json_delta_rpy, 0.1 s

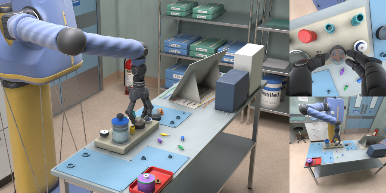R 675 -54 58, 0 0 -100, 34 94 0, 49, tips 0 -36 177, 15 35 178, -15 35 178. Base. Camera 1766 -1876 1052, -46 80 -38, 87 50 0

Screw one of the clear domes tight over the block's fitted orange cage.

{"arm": {"position": {"x": 0.5, "y": -0.7, "z": -0.1}, "rotation": {"roll": 0.0, "pitch": -0.1, "yaw": 10.6}, "grip": 0.33, "index": {"index_x": 0.0, "index_y": 1.3, "index_z": 0.1}}}
